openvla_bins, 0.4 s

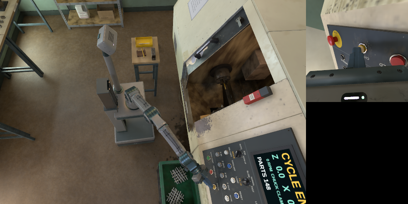R 350 509 1071, 66 75 1, 58 -52 63, 0. Base. Camera 1545, 1 -42 -91

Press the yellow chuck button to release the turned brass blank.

139 130 132 128 128 128 1 128 128 128
